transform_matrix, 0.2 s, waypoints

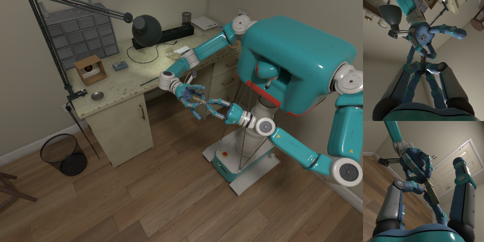R 512 -24 1001, -13 99 5, 99 13 8, 6, tips 0 -9 111, 76 0 122, 0 10 111, -75 0 122. L 496 5 1012, 51 -85 12, 10 -8 -99, 4, tips 0 8 123, 5 0 122, 0 -9 123, -5 0 123. Camera 881 372 1540, -37 -52 -77, -82 57 1
right matrix: -0.074 0.989 -0.130 0.512 -0.062 0.126 0.990 -0.024 0.995 0.081 0.052 1.001; gripper: 0.006; thumb: 0.000 -0.009 0.111; index: 0.076 0.000 0.122; middle: 0.000 0.010 0.111; ring: -0.075 0.000 0.122
left matrix: -0.852 0.103 0.514 0.496 -0.522 -0.078 -0.849 0.005 -0.047 -0.992 0.120 1.012; gripper: 0.004; thumb: 0.000 0.008 0.123; index: 0.005 0.000 0.122; middle: 0.000 -0.009 0.123; ring: -0.005 0.000 0.123

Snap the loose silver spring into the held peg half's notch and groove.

right matrix: -0.080 0.995 -0.052 0.512 -0.068 0.047 0.997 -0.022 0.994 0.083 0.064 1.000; gripper: 0.000; thumb: 0.000 -0.005 0.108; middle: 0.000 0.003 0.106
left matrix: -0.852 0.101 0.513 0.496 -0.521 -0.077 -0.850 0.005 -0.046 -0.992 0.119 1.012; gripper: 0.000; thumb: -0.002 -0.015 0.106; index: -0.025 -0.004 0.095; middle: -0.003 0.027 0.089; ring: 0.030 -0.004 0.089
